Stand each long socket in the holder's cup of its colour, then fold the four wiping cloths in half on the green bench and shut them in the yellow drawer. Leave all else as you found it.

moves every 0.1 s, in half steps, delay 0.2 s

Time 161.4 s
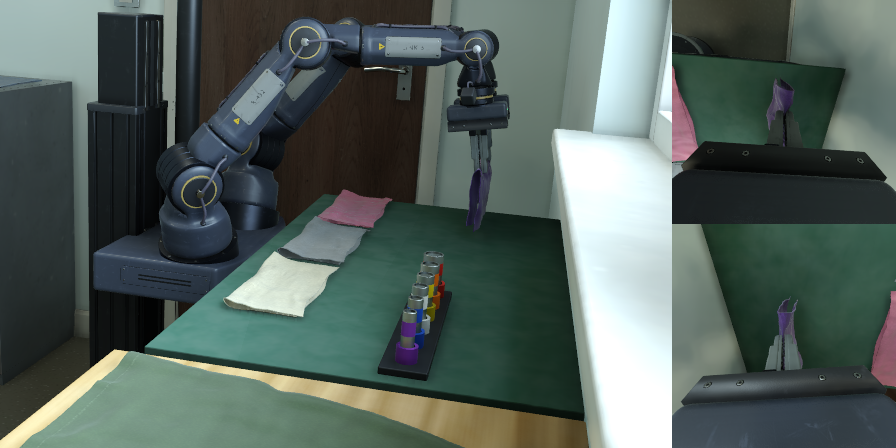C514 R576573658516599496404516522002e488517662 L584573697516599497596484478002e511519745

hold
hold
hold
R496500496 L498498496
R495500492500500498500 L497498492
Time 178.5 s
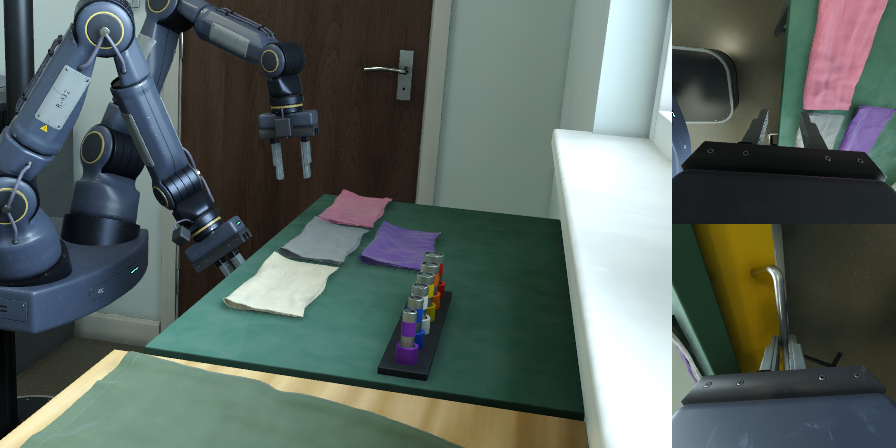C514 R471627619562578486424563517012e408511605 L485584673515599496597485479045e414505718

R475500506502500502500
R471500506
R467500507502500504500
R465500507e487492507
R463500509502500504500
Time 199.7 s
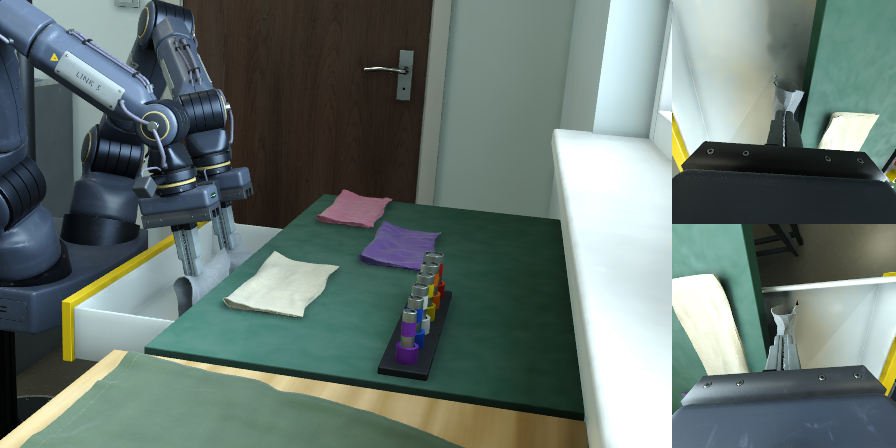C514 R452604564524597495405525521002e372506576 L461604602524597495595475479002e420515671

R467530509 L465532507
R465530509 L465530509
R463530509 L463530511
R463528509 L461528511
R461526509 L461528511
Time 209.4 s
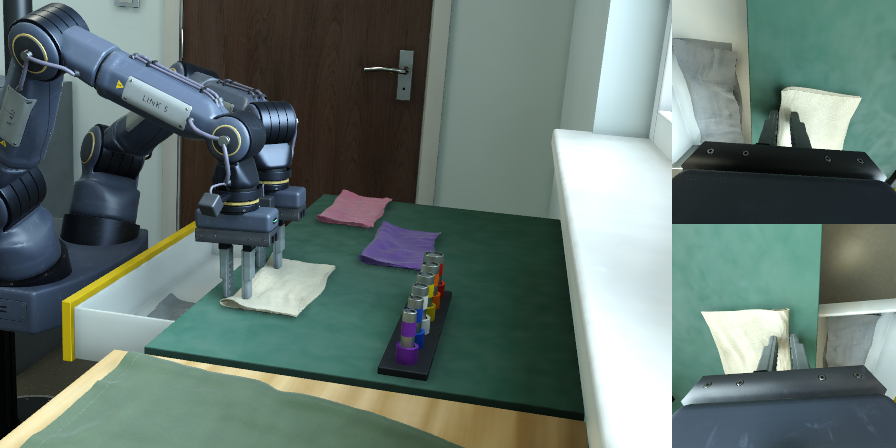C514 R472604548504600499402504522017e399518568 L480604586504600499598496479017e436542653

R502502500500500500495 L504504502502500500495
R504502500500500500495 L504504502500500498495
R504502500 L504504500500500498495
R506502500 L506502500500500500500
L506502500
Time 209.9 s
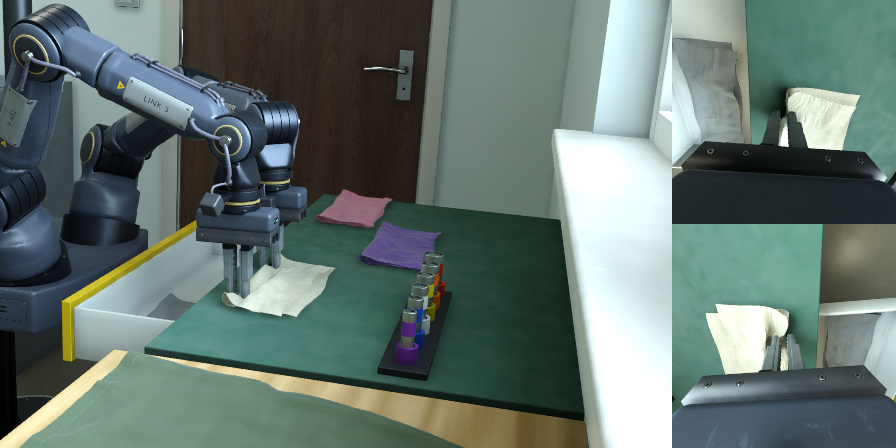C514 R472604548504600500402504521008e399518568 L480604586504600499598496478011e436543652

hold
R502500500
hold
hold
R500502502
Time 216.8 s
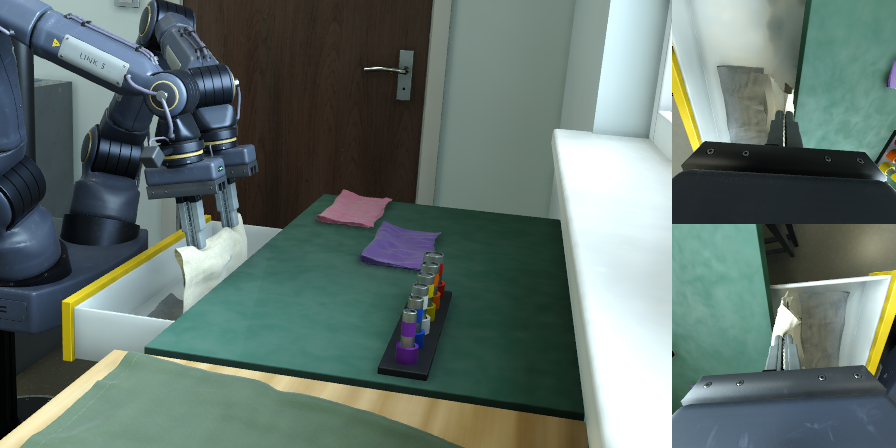C514 R454594564519598496404520521002e371506577 L462594601520598496595480478002e421514673

R494536504499500492500 L494536504498500494500
R490534505496500494500 L490534505499500492500
R484532505496500494500 L484532505498500494500
R479530506498500494500 L479530506498500494500
R475528506498500494500 L475530508496500494500
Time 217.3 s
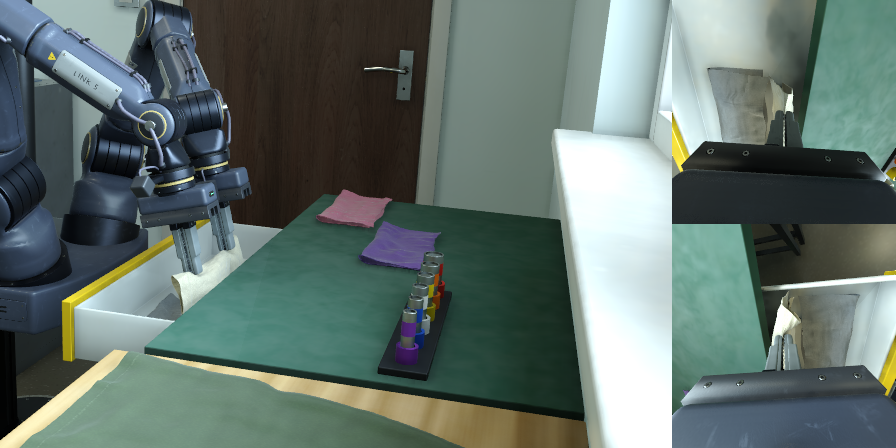C514 R452604565525597494406526521002e371506576 L460604602525597495594474478002e419514671

R473528508498500494500 L473528508498500494500
R471526508 L471526508
R469524508 L469526508
R467524509 L469524510498500500500
R467524509 L469524510
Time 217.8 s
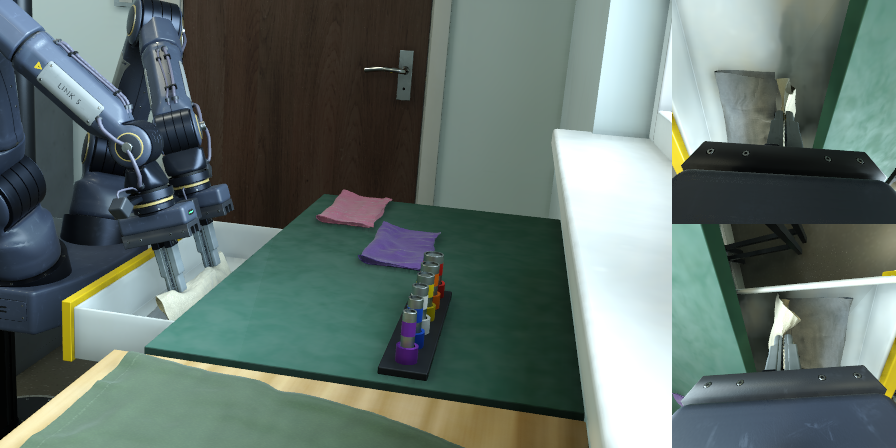C514 R445611566529595494407530521002e368505577 L453612603529596494593471479002e415513669

R467524507 L467524509
R469524508 L467524509
R469524510 L467524509
R467524509 L469524510
R469522508 L471522508
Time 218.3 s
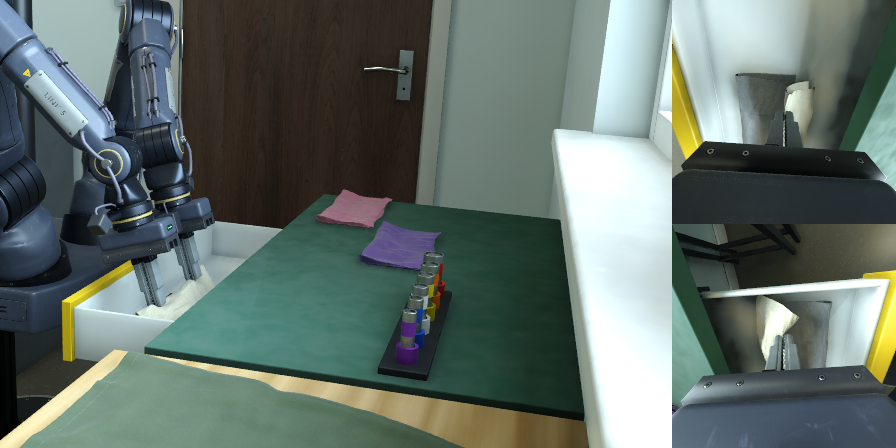C514 R437618568529595494407530521002e366505577 L445619605529595493593470479002e411513668

R473520508 L471520508
R475518506 L475518506
R479514506 L479516506
R481512507 L482512505
R486510505 L486508505
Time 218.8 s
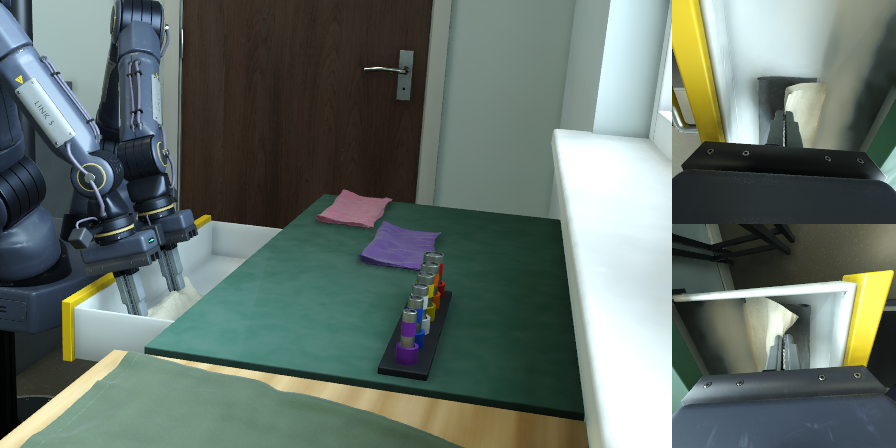C514 R430624569529595494407530521002e366505577 L438624607529595493593470479002e408513665

R488506503 L490506505
R492504501 L492506503
hold
hold
hold
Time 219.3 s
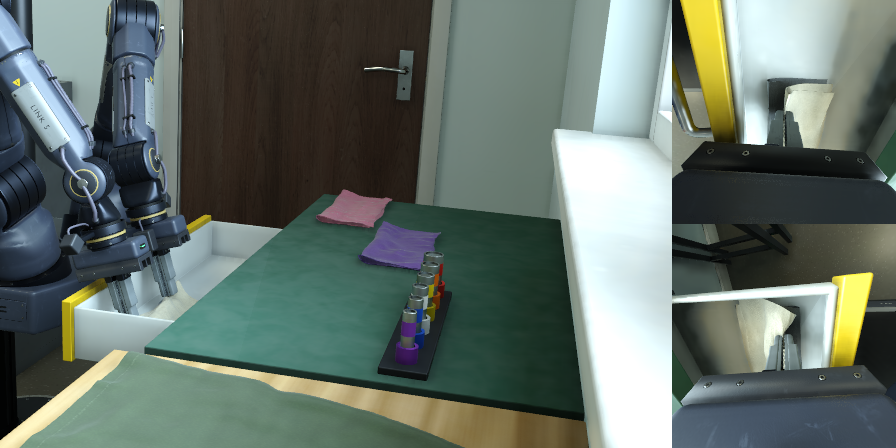C514 R428626570529595494407530521002e366505577 L436626607529596493593470479002e406514664

hold
hold
L500498500
hold
hold
hold
R498498502500500500518 L498498502500500500518
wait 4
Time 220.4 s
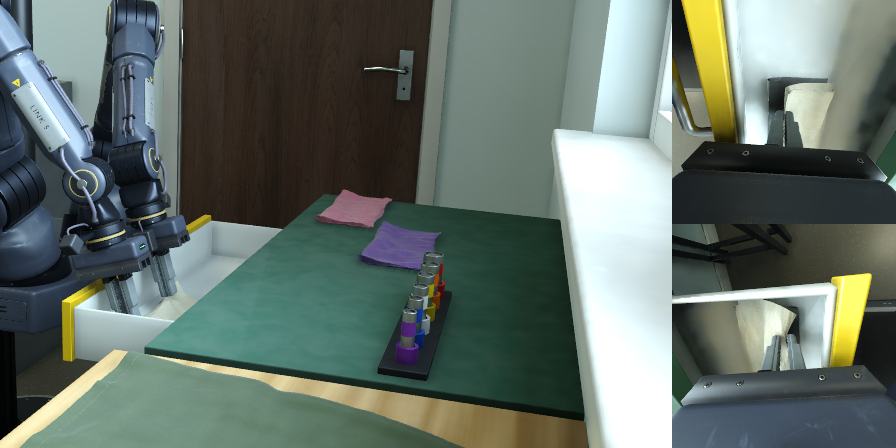C514 R428626570529596494407530521020e366505577 L436626607529596493593471479010e406514664

hold
hold
L500500502
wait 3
R500494502 L498494502
R500482502e502482500 L498480502e494482498
R500464502e502464500 L500464502e494464498
R500450502e498454500 L500450500e498454500
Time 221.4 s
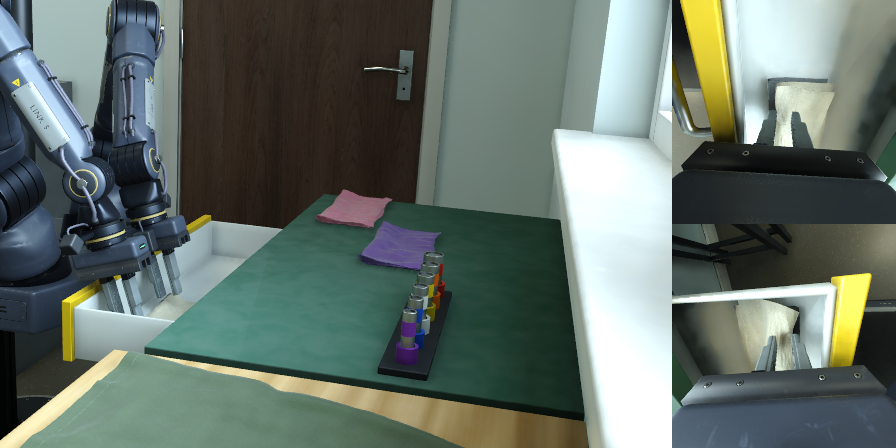C514 R428625570529596494407530521020e366504577 L436626607529596493593471479020e406512664

R498446502e492456503 L498448500e502454504
R498450502e494456504 L498448502e500456504
R500460502e504458498 L500458502e500460498
R500476502e517466493 L500476502e501470490
Le501486492
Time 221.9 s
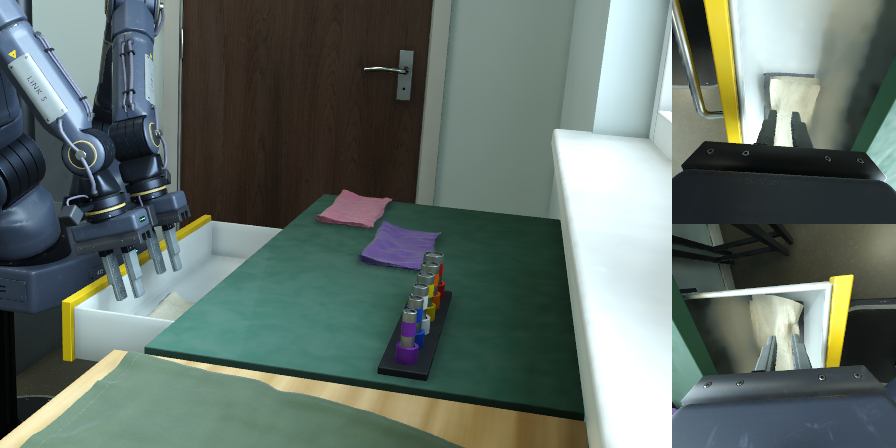C514 R428613570529595494407530521020e365492577 L436613607529596493593470479020e406500665

hold
hold
hold
hold
R502494502 L502494504
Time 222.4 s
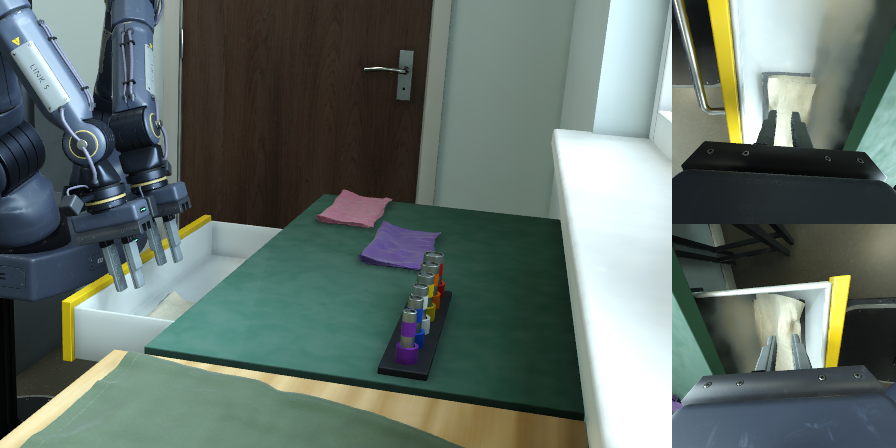C514 R428611570529595494407530521020e366490577 L436611607529596493593470479020e406499664

R504488504 L504488504
R507480507500500502500 L507482507
R511476507 L511476509500500502500
R517470509500500502500 L517470511
R519464512500500502503 L519466514502500502503
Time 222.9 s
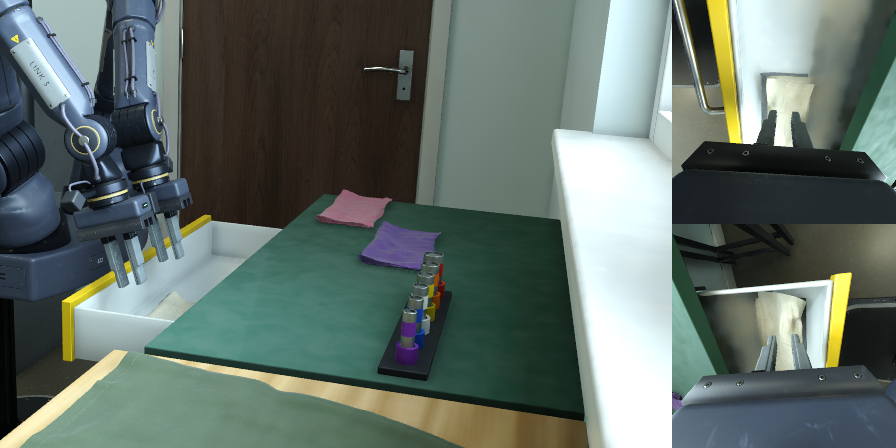C514 R429608571528596494407529521020e365490578 L437609608529596493593471479020e407497667

R521456512500500502500 L521458516502500502500
R525452514502500504504 L525452518500500504500
R531450516 L530450520500500504500
R538454523500500504505 L538454525502500504500
R546464528500500504500 L546462530502500504500
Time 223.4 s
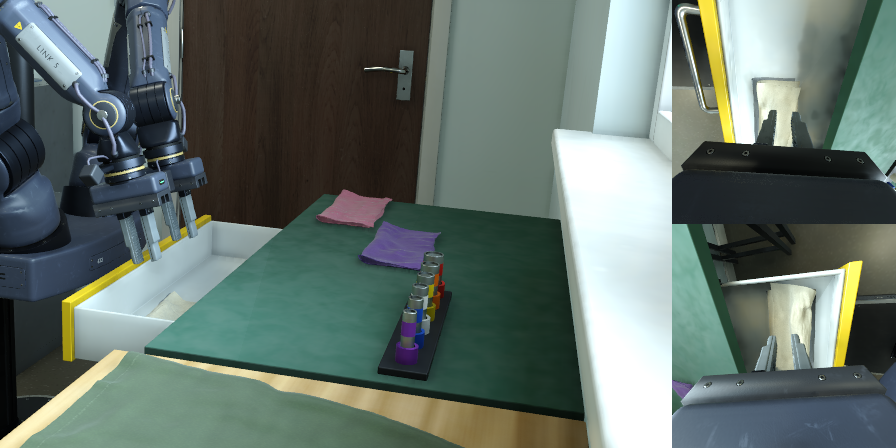C514 R435598573525597494406526521023e361489579 L443598611526596494594474479023e411494676

R551474534502500504500 L551474536502500504503
R557484539502500504500 L555484540502498504500
R559490543502500504500 L557490543502498504500
R559494545502500504500 L561492543500500504500
R559494543500500504503 L561494543500500504500
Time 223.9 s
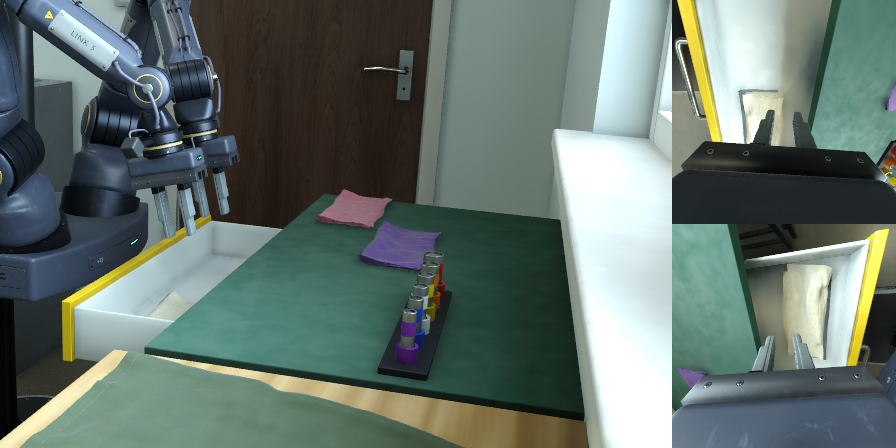C514 R449591581522598495405522521025e373490578 L457591620522598495595478479026e418493685

R559494543500500504500 L561494543502500504500
R559492543502500504504 L559494541502500504503
R561492543 L559492543
R561494543502500504500 L559494545500500504504
R557494541 L557494543502500504500
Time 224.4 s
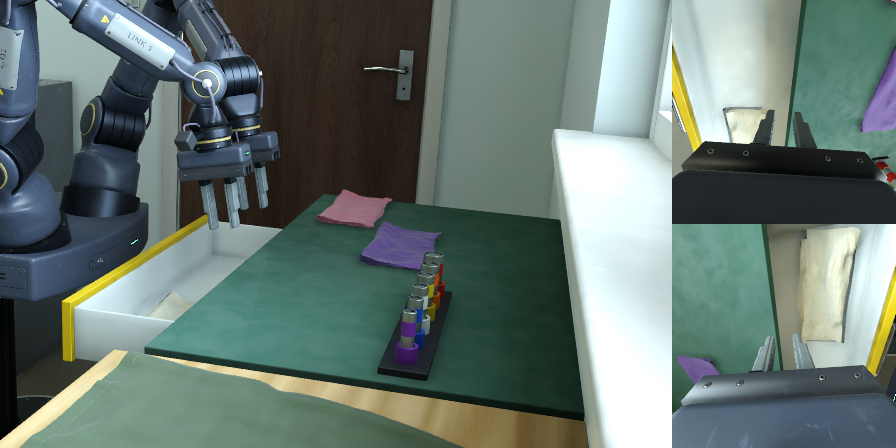C514 R465589592517598496404518522029e390493580 L473590631518598496596482478026e425495691

R559494543500500504503 L561494543502500504500
R557494541500500504500 L559492541502500504500
R559492543502500504500 L559494541502500504503
R559492541 L559494541
R559494541502500502500 L559494541500500504500
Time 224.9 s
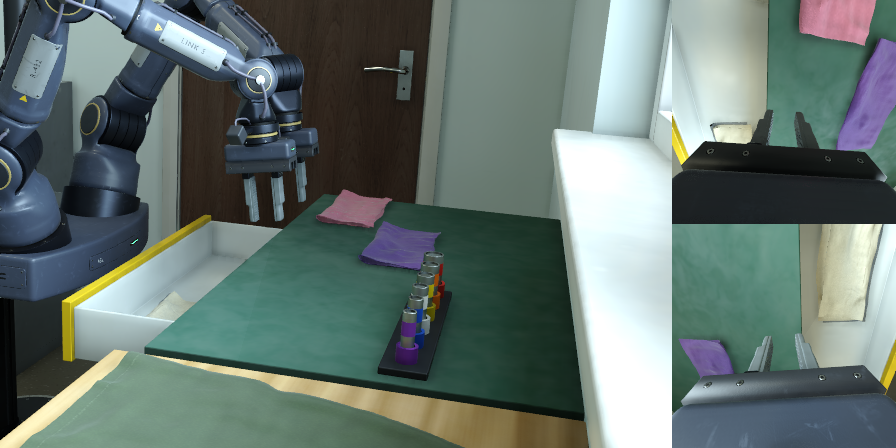C514 R481588603513599497403513522032e406499585 L489588642513599497597486478033e432499696

R557496535502500504500 L559494535500500504500
R562498529 L562498527502500504500
R563504515500500504500 L563504517
R566508505 L566508507502500502500
R568512497500500502500 L568512497500500502500
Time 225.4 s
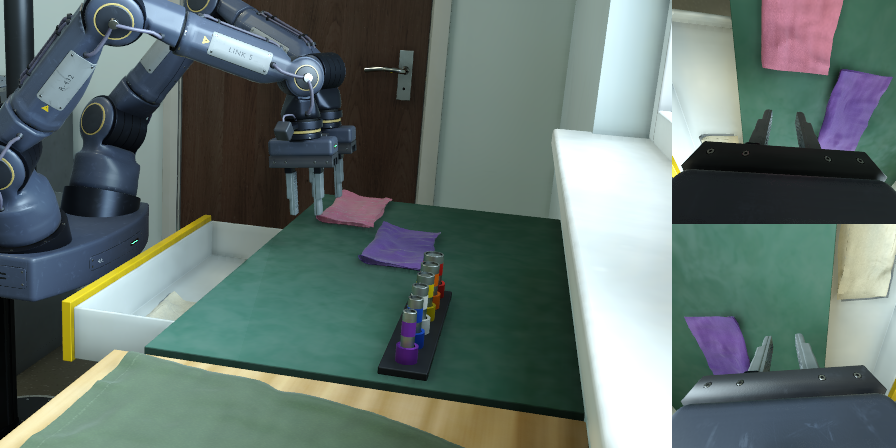C514 R497587612510600498403510522032e421508592 L506587651509600498597490478033e441506697

R567512493502500502500 L567512493500500502500
R561512493 L563510493502500502500
R555510494500500502500 L555512494502500502500
R541514495 L539516495500500502500
R526520496500500500500 L526520496
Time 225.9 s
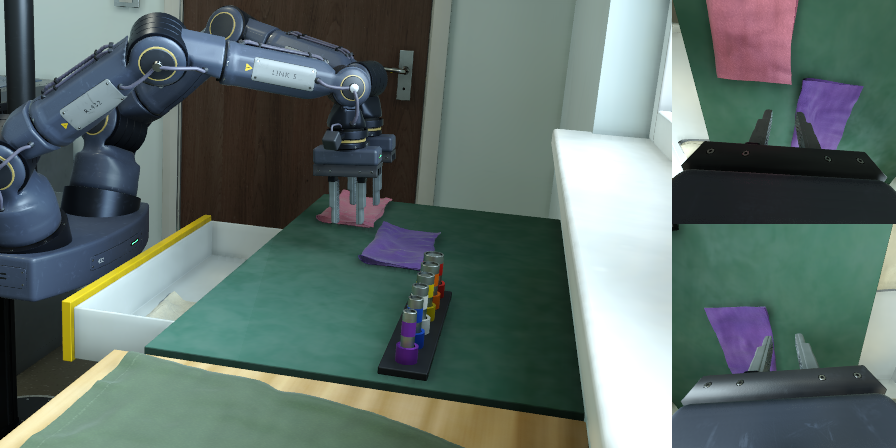C514 R515591611506600499403507522032e435525598 L523591650507600499597493478033e453521689

R512522497500500500500 L512522499
R504524498 L502522498500500500500
R498520500500500500500 L498518500
R498514500 L498514500
hold
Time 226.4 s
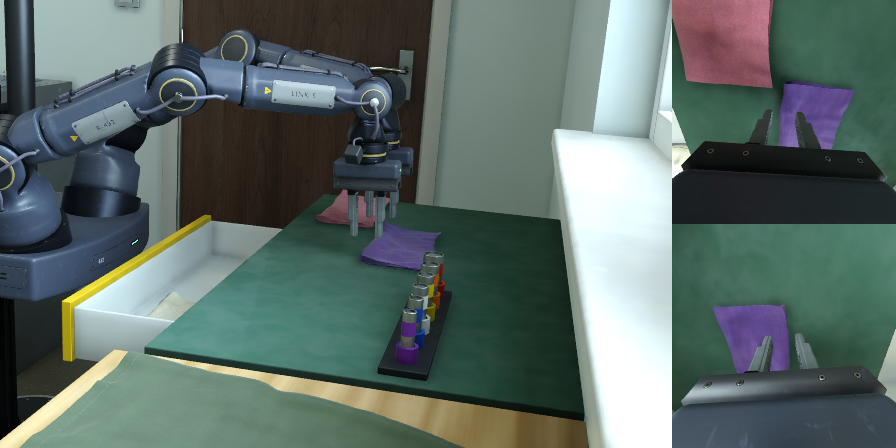C514 R520597611505600498403505522032e439532600 L529597649505600498597495478033e457527687

R498500500
hold
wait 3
R496498500
hold
hold
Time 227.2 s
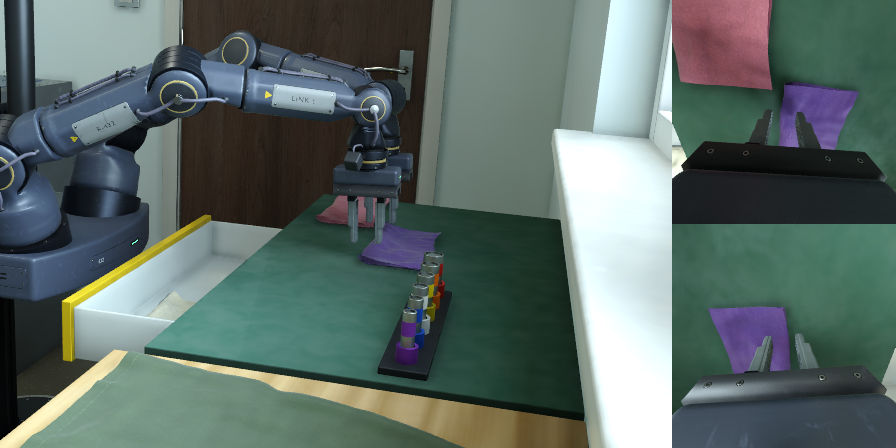C514 R520598611505600498403505522032e440532600 L529598649505600498597494478033e457527687

hold
R496506500 L498504500
R496516500502500502500 L498514500502498502500
R498522500 L498522500
R498522500 L498522500
R496520500 L498518500500500500500
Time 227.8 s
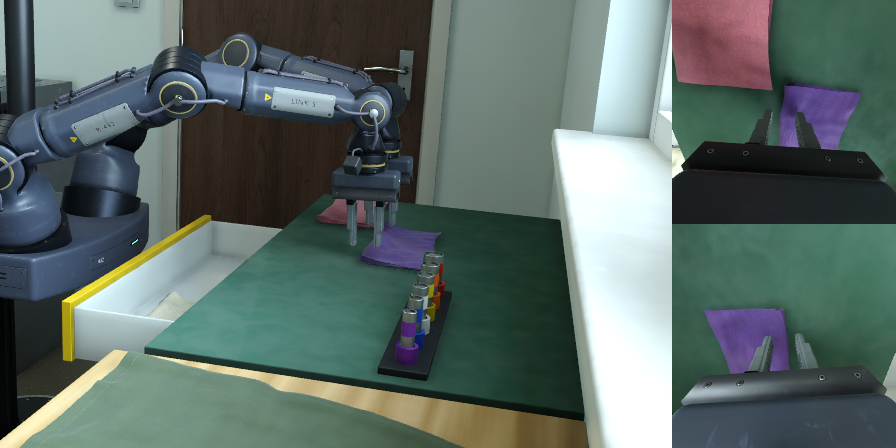C514 R520601610504600499403504522032e440533599 L529601649504600499598496479033e458529686

R496518500 L498516500
R498514500 L498514500
R498510500500500500503 L498510502
R498508500500500502503 L498508502500500502500
R498506500500500502503
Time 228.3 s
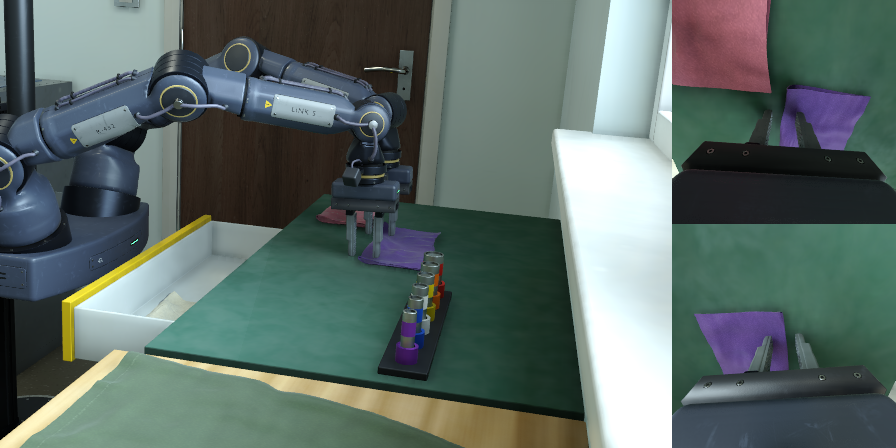C514 R520604610505600499403505522032e440534599 L529604649505600499598495479033e458530686

L498506502
L496504502
R498504500500500500495 L496504502502500500497
R498502500
L498502500
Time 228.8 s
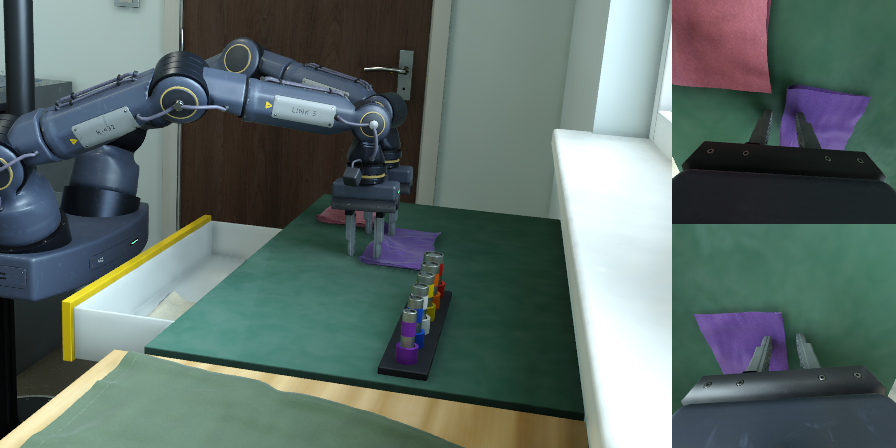C514 R520604610504600499403504522030e441534599 L529604649504600499598496479034e458530686

hold
R498504502500500502495
L498502500500500502495
R500502500502500502496 L500502500500500502491
R502504500 L500502500
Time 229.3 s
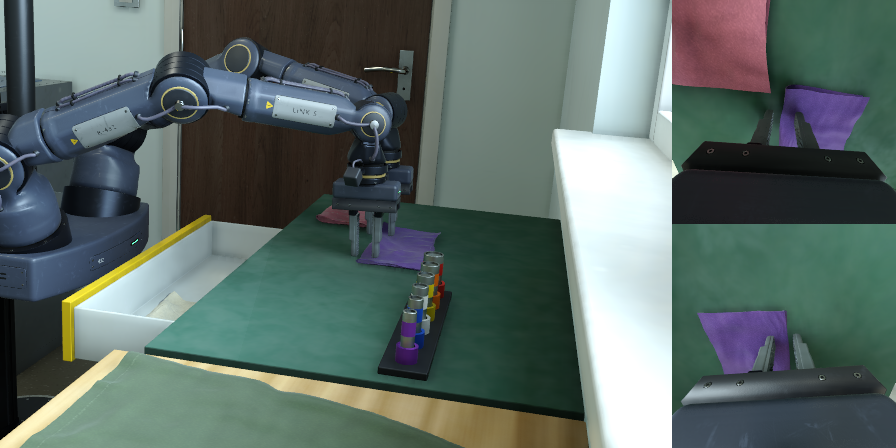C514 R520604610504600499403504522025e441535599 L529604649504600499598496479025e459531686

R502504500500500500496 L500504500500500500496
R502502500 L502504498
R502504500500500500495 L502502498500500500496
R504504500 L504502498
R504504500500500500493 L504504498500500500493
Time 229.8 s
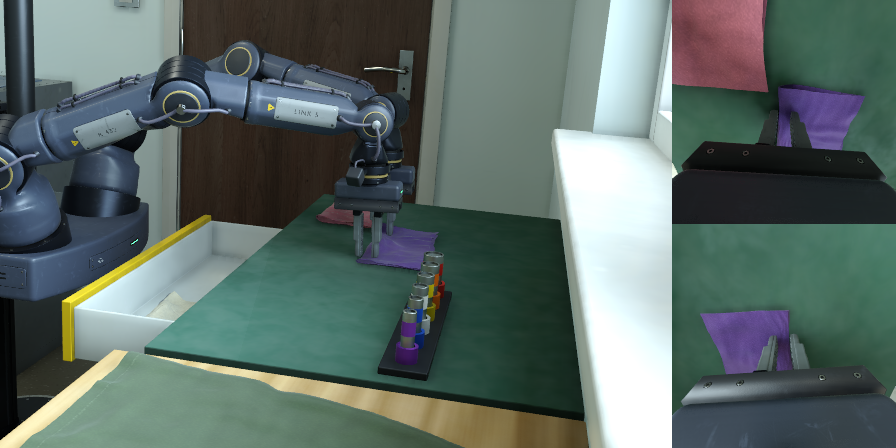C514 R521604610504600499403504522014e442536600 L530604648504600499598496479015e459532685

R506502500500500500493 L504502498500500500493
R504504500 L504504498500500500495
R506504500500500500495 L506504498500500500495
R506502500 L506504498
R504502500 L504502498
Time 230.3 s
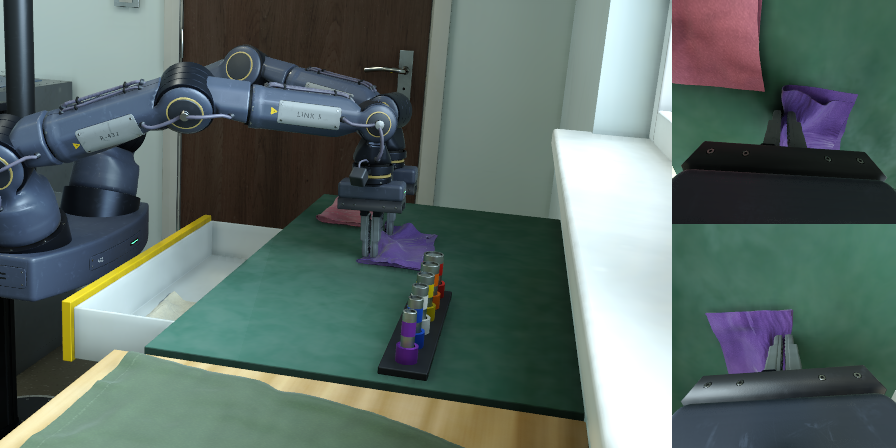C514 R523604610504600499403504522000e443539601 L531604648504600499598496479008e460535684

hold
R500504500
hold
R500502500
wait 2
R498498500500500500510
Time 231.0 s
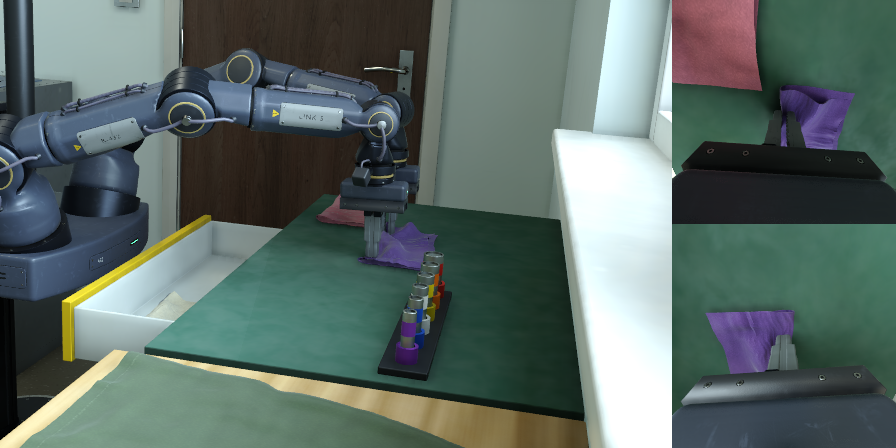C514 R523604610503600499403503522000e443541602 L532603648503600499598497479007e460536684

R500496500500500498500
R500492500
R498486500500500498519 L500504500
R494482502500498498500
R494482502500498496522
R492484501498500496500
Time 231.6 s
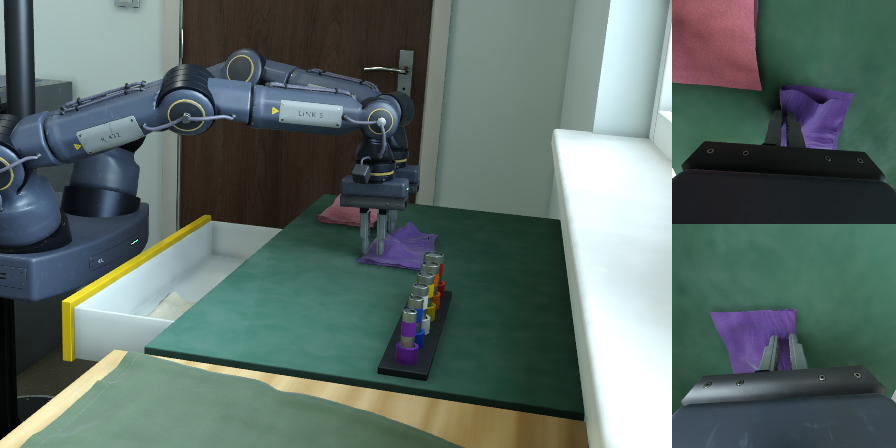C514 R523602610505600499402505522019e442538601 L532603648503600499598497479006e460536684

R490486501498500496510
R490488501
R494492500500500498500
hold
hold
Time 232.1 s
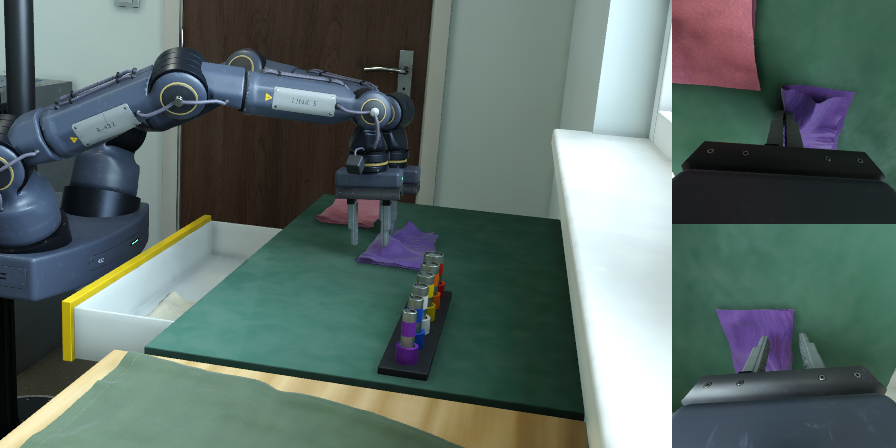C514 R522599610507600499403508521042e440532599 L532603648504600499598496479002e460536684

hold
R496504502
R496514502500502498500
R498520500
R498520500498500500500
R498520500
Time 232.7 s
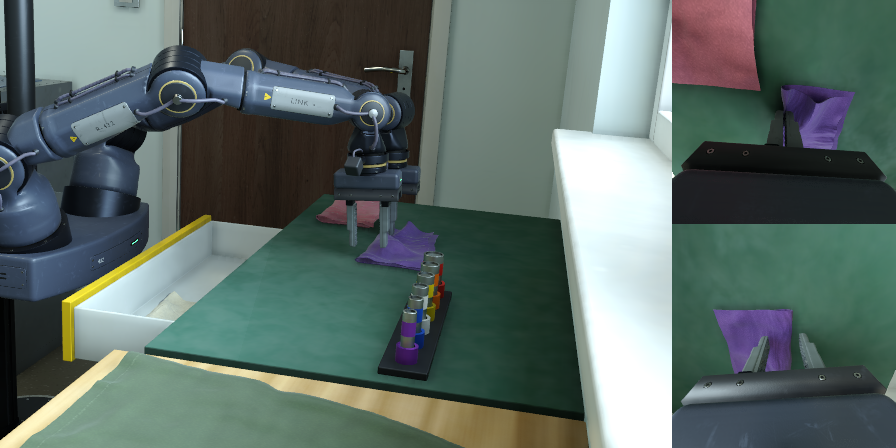C514 R521601610508600499403508522042e439532599 L532603648504600499598496479002e460536684

R498518502
R496514500
hold
R498510500
R498508500
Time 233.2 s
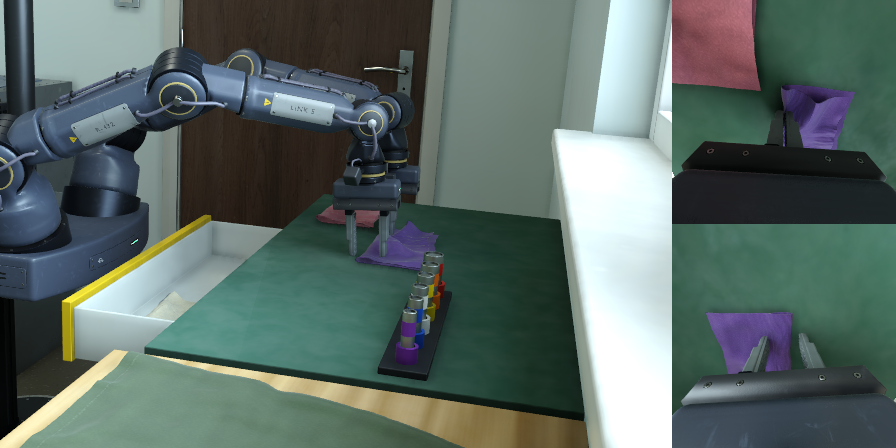C514 R521604611508600498403508522042e440533599 L532603648504600499598496479002e460536684

R496506500
hold
R496506500500502498497
R498504500
R498504500500500500494
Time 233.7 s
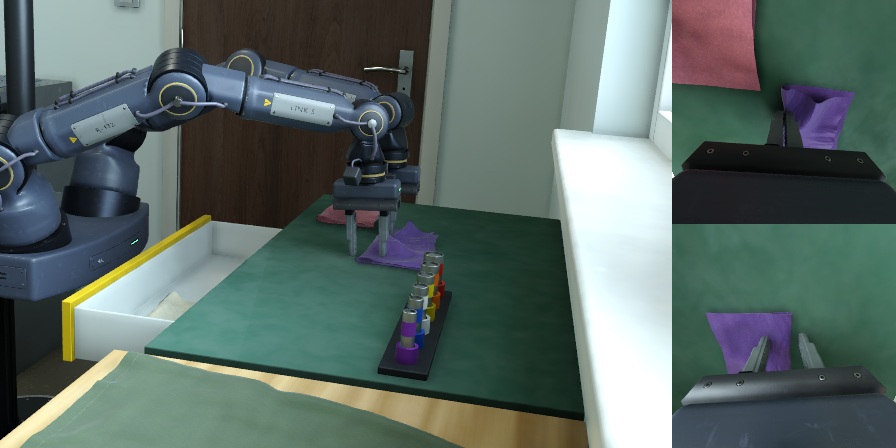C514 R521604610508600498403508522042e440533599 L532603648504600499598496479002e460536684

R500504500
R502504500500500500496
hold
R504504498498500498495
R504504498
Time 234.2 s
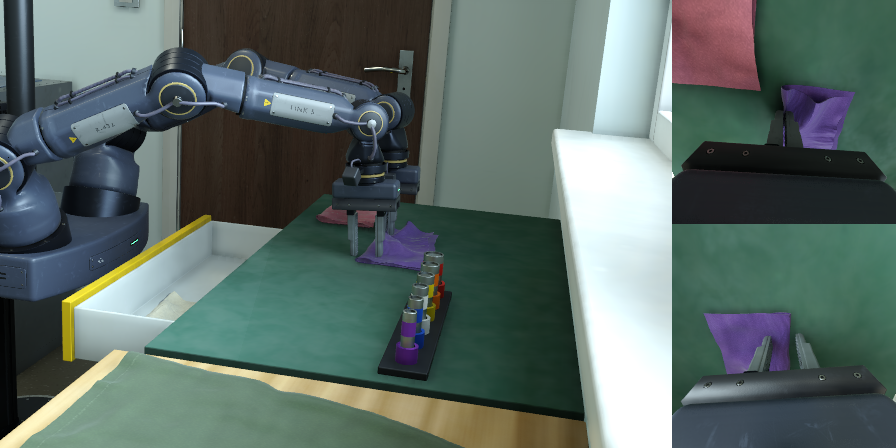C514 R521604611507600498403507522033e440534599 L532603648504600499598496479002e460536684

R506502498500500496495
R506504498
R504504498500500498496
R504504498
R506504498498500498495
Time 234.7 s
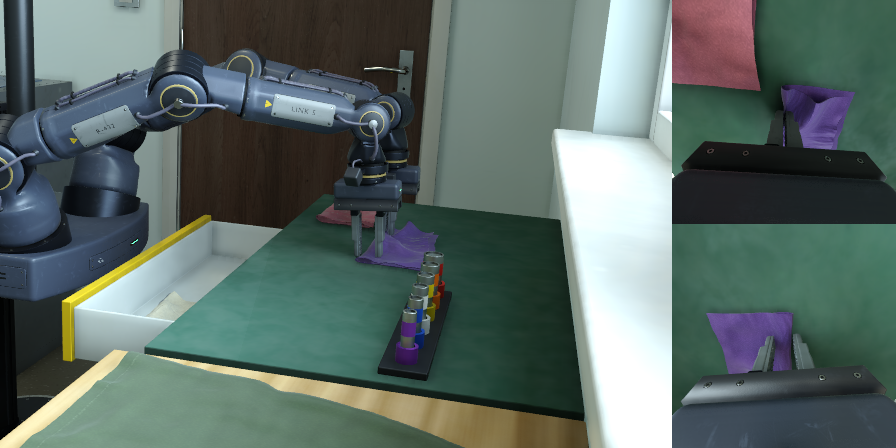C514 R522604610508600499403508522022e440534599 L532603648504600499598496479002e460536684

R506502498
R506502498500500498495
hold
R504504500500500498493
R504504500500500498493
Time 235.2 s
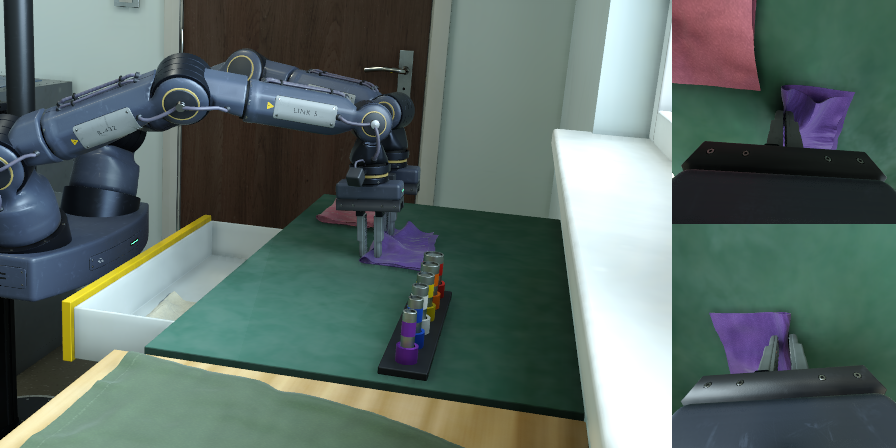C514 R523604610508600498403508522015e441535600 L532603648504600499598496479002e460536684

R504504498
hold
R502504498498500500500
R504504498
hold
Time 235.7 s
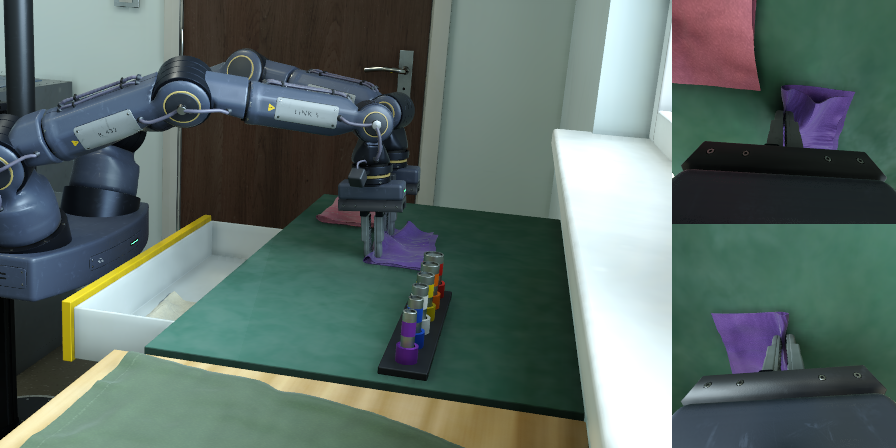C514 R524604610508600499403508522008e442536600 L532603648504600499598496479002e460536684

hold
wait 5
R500502498
R500500498 L496498500
R498496500500500500500 L496494500
R496488500 L496488500
